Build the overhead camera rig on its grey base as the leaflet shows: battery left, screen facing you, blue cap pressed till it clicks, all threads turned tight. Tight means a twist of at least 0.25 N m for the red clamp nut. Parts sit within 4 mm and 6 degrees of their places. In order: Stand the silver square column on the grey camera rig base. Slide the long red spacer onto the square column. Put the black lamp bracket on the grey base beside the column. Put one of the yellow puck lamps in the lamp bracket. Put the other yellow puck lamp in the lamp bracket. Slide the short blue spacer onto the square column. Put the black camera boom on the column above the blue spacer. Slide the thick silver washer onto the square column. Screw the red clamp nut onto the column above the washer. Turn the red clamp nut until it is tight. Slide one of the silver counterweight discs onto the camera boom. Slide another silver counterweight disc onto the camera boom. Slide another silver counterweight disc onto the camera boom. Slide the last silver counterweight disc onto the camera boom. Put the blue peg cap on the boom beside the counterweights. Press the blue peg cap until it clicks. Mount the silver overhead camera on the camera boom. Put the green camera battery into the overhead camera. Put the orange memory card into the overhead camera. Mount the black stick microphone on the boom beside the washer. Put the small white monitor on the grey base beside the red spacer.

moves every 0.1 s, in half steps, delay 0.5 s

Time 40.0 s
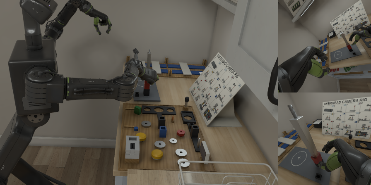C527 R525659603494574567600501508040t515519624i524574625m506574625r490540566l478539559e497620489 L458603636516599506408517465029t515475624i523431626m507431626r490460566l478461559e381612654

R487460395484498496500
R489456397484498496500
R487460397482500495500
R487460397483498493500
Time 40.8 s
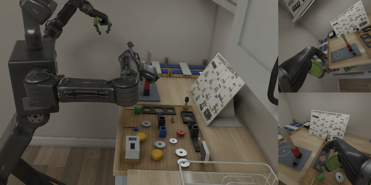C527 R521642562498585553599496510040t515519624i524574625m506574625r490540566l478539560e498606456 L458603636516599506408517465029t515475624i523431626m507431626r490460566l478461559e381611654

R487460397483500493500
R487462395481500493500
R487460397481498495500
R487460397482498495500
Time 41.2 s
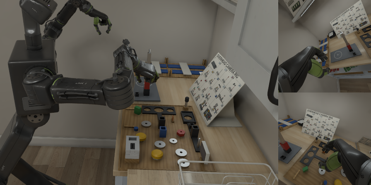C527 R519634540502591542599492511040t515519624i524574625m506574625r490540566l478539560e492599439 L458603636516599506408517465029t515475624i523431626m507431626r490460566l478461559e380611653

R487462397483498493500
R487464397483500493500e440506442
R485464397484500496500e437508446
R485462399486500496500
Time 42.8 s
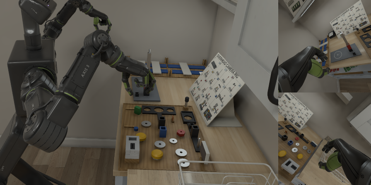C527 R510604455517598504597482519040t515519624i524574625m506574625r490540566l478539560e449607395 L458603635516599506408517465029t515475624i523431626m507431626r490460566l478461559e380611653

L503502492t500508500i501492500m500492500
L516512476498498500500t500509500
L533524456496496499500t500507500
L547534440494488499500i500498500
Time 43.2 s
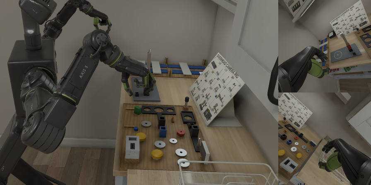C527 R510603454517598503597482519040t515519624i524574625m506574625r490540566l478539560e448608395 L458603636516599506408517465029t515475624i523431626m507431626r490460566l478461559e380611653

L557540428490482497500
L560542424486480496500
Re500500502 L560542424486478496500e589496487
Re502500500 L558540424485476494500e577478483
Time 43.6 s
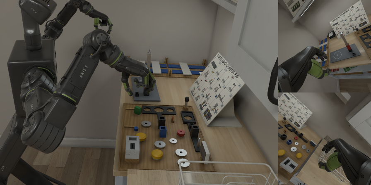C527 R510603454517598503597482519040t515519624i524574625m506574625r490540566l478539560e448608395 L460605633516599506408517464041t515481624i524425626m507425626r490460566l478461559e382611654

L556540423485474492500e576470477
L556542423483472491500e577468473
L556542423483470489500e577466469
L556542425483470489500e579466461
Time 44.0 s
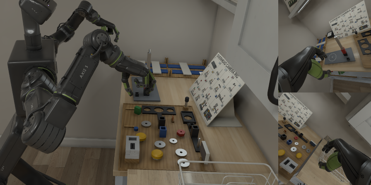C527 R510603454517598503597482519040t515519624i524574625m506574625r490540566l478539560e448608395 L472613619517598501413516453046t515484624i524423626m507423626r490460566l478461559e401614653

L556544425484470487500e580464451
L554544423484470487500e582462439
L554542423484468485500e578460435
L554544425484468483500e580480425
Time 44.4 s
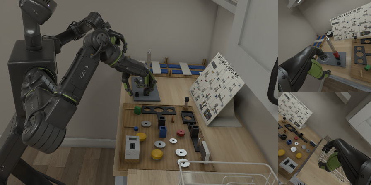C527 R511603454517598503597483519040t515519624i524574625m506574625r490540566l478539560e448608395 L485623602523597494425513435046t515484624i524423626m507423626r490460566l478461559e419609649

L553544427486470484500e581508417
L553546427488470484500e580530411
L554546425488470484500e573538406
L552548425488472484500e563542402
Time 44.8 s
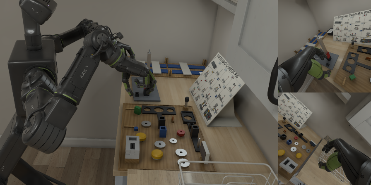C527 R511604454517598503597483519040t515519624i524574625m506574625r490540566l478539560e448608395 L500634583534593488445510417046t515484624i524423626m507423626r490460566l478461559e441599634

L552550425490472482500e554544399
L552550425492474483500e544544395
Re502504500 L552550425492476485500e534562394
L553550427494478485500e522576394
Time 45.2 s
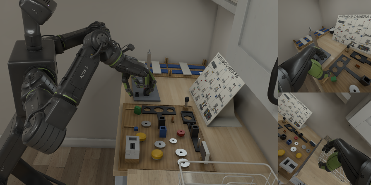C527 R511603453517598503597482519040t515519624i524574625m506574625r490540566l478539560e448608395 L514644566548587489467507406046t515484624i524423626m507423626r490460566l478461559e458603615

L551554431496480485500e510580390
L546556438496484487500e499568399
L536554451497488491500e491558410
L521548471e489546438
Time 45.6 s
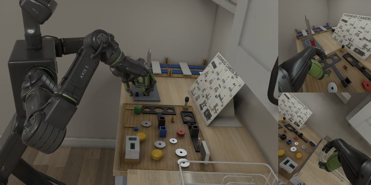C527 R511604453517598503597483519040t515519624i524574625m506574625r490540566l478539560e448608395 L525653552558581494485503401046t515484624i524423626m507423626r490460566l478461559e466610598

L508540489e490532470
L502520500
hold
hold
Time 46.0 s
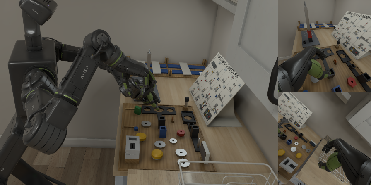C527 R511604453517598503597483519040t515519624i524574625m506574625r490540566l478539560e448608395 L538667535567575502502501400046t515484624i524423626m507423626r490460566l478461559e468629571

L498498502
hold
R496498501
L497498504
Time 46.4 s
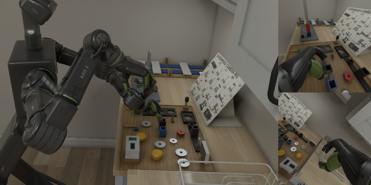C527 R511603454517598503597482519040t515519624i524574625m506574625r490540566l478539560e449607395 L540674532567574503504500400046t515484624i524423626m507423626r490460566l478461559e467633567

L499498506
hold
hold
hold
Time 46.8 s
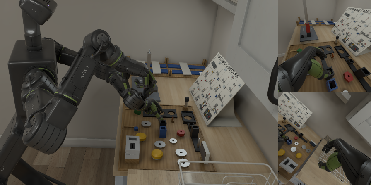C527 R511604453517598503597483519040t515519624i524574625m506574625r490540566l478539560e448607395 L540674532567574503503501400046t515484624i524423626m507423626r490460566l478461559e467633567

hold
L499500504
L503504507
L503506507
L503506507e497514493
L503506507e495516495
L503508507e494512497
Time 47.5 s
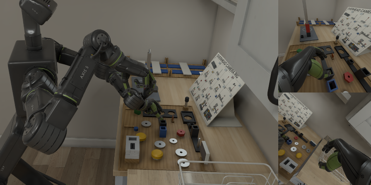C527 R510604453517598503597483519040t515519624i524574625m506574625r490540566l478539560e448608395 L541674533567574503503500400046t515484624i524423626m507423626r490460566l478461560e467633567

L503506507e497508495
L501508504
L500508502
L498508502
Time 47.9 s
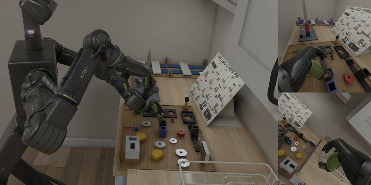C527 R510604454517598503597483519040t515519624i524574625m506574625r490540566l478539560e448608395 L542676533567574503503500400046t515484624i524423626m507423626r490460566l478461559e466634567

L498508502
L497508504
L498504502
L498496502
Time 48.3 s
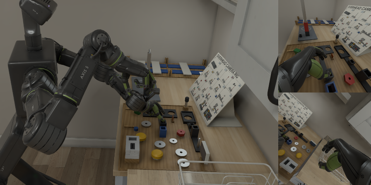C527 R510604454517598503597483519040t515519624i524574625m506574625r490540566l478539560e448608395 L543678535567574503503501400046t515484624i524423626m507423626r490460566l478461559e466637567

hold
hold
L498498502
hold
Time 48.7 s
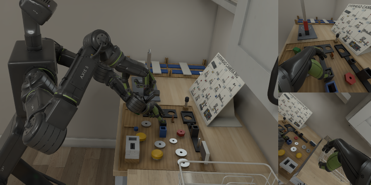C527 R510604453517598503597482519040t515519624i524574625m506574625r490540566l478539560e448608395 L543680535567574502503500400046t515484624i524423626m507423626r490460566l478461559e465638567

hold
L497498506
L497498508
L498498514
